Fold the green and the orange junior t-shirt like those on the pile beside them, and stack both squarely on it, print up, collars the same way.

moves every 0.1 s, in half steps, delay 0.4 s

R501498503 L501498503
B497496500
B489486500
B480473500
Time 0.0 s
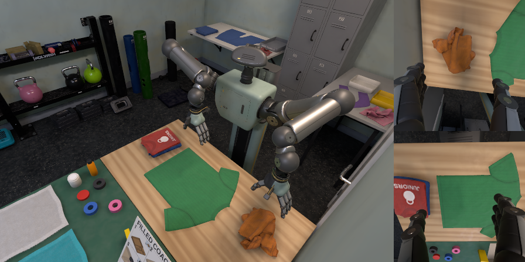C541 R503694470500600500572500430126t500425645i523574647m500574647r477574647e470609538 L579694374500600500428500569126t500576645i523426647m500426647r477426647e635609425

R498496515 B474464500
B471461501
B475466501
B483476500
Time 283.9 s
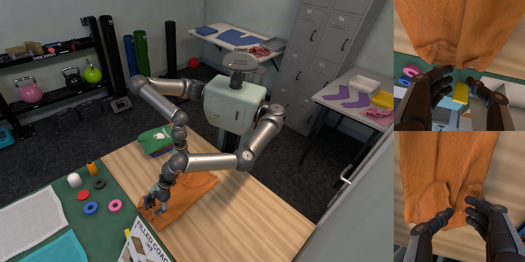C541 R486730444507600493416509553022t500480645i523519647m500519646r477519647e431638499 L459730384466592479573511433024t500522645i523480647m500480646r477480646e555673409

R466468517495526492500 L553462516509502496500e543452480
R466472517497524493500 L554464515509502496500e544454482
R480482509499514494500 L534476509
R495496504 L514494504503500499500
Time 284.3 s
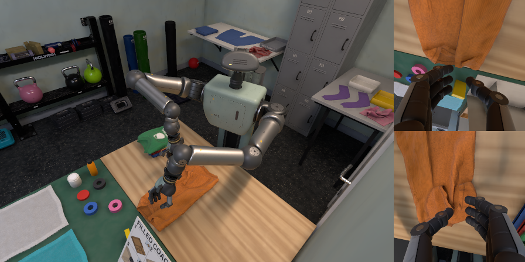C541 R480723446512599489429517568022t500480645i523519647m500519646r477519647e426638511 L467721386467593484572514432024t500522645i523480647m500480646r477480646e562664404

hold
hold
hold
hold
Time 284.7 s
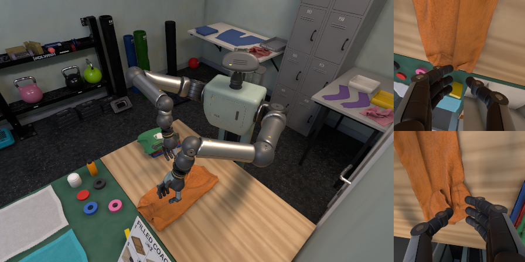C541 R474719449515598485438521576022t500480645i523519647m500519646r477519647e423639520 L474716389468594488572516433024t500522645i523480647m500480646r477480646e569658402

hold
L502498501
hold
hold
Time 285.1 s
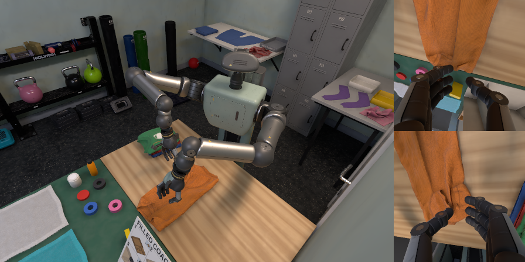C541 R474719449515598486438521575022t500480645i523519647m500519646r477519647e423639520 L474716388468594488572516433024t500522645i523480647m500480646r477480646e569658402

hold
R498496499500508500500t500496500i500504500m500504500r500504500 L512496500498506499500t500496500i500504499m500503500r500503500
R492494498500516500500t500494500i500506500m500506500r500506500 L524492499497514498500t500495500i500505499m500505500r500504500e523484493
R486494496501524498500 L538490495497522498500i500505500r500504500e538476488
R483492494502528497500 L547488496495530497500t500498499i500501500m500501500r500501500e543476487
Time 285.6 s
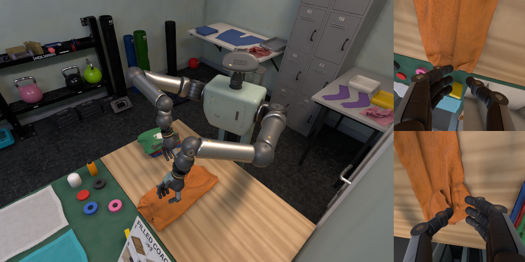C541 R474719448515598486438520575022t500480645i523519647m500519646r477519647e423639519 L474716388469594488572516433024t500522645i523480647m500480646r477480646e569658402

R479492492502532497500 L549490497493532496500t500494498i500503499m500503499r500503499e544472490
R479494492501532498500 L546490498495532497500t500499500i500501500m500499500r500499500e542468493
R481494493501532498500 L545490500495532497500t500497499i500502500m500502500r500501500e541470495
R484494492502532497500 L542490500493532496500t500494498i500503499m500503499r500503499e536468499
